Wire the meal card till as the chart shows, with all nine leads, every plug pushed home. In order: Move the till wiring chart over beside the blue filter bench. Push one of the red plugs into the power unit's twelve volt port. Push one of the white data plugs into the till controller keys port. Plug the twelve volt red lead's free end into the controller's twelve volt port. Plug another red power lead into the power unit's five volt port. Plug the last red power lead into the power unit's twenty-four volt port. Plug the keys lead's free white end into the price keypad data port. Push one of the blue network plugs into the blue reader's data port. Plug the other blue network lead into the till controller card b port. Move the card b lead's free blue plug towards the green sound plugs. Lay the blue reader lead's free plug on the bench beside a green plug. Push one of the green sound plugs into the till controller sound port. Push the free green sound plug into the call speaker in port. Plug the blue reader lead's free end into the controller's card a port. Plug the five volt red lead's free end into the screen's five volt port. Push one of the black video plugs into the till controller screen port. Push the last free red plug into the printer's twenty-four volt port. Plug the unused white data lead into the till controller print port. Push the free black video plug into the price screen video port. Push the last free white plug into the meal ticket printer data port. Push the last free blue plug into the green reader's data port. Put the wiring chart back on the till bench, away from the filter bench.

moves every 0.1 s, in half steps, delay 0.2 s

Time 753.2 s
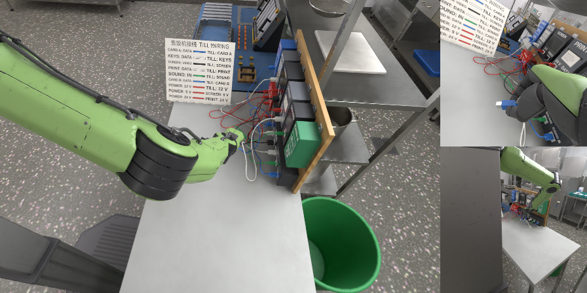C551 R515660376501599515541485590002t516535624i516560625m507545563r490543556e485564299

R498492500489482484500
R498492502489482484500
R498492502489482484500
R498492502489480484500
R498494500489480484500
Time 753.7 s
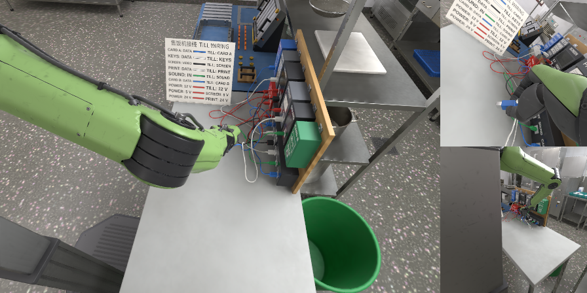C551 R515657376516599506522490597002t516535624i516560625m507545563r490543556e488559301

R498494500489482484500
R496494499489482484500
R498494500489480484500
R498494500489480484500
R498494500489480484500
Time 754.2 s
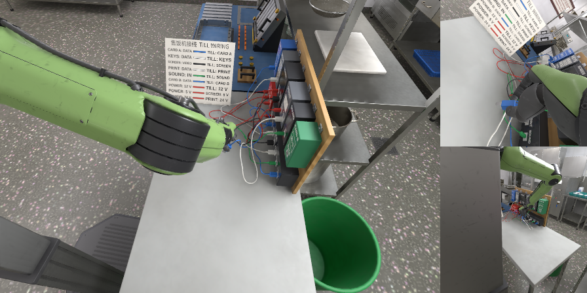C551 R516656376531595501503498600002t516535624i516560625m507545563r490543556e490555304

R498494500489482484500
R498494500489482484500
R498494498489480484500
R500494498489480484500
R498494498489480484500
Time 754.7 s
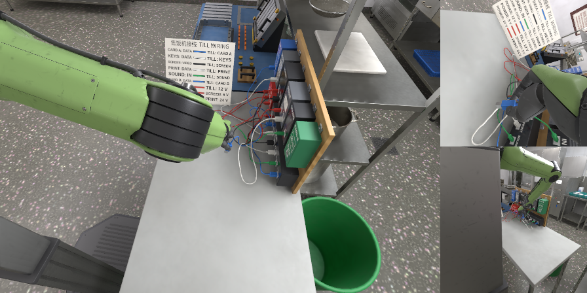C551 R516654375544590498487508599002t516535624i516560625m507545563r490543556e491552306

R500496498489480484500
R501496496489480484500
R501496496489482484500
R501494496489482484500
R503496496489480486500
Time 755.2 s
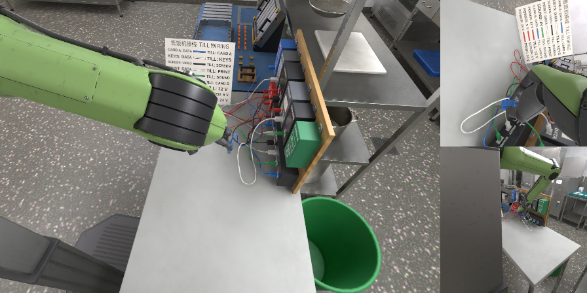C551 R517652374559580499470524592002t516535624i516560625m507545563r490543556e492549308

R503496496489480486500
R503496496489480484500
R505496495489480484500
R507496495489480484500
R507496495489480484500
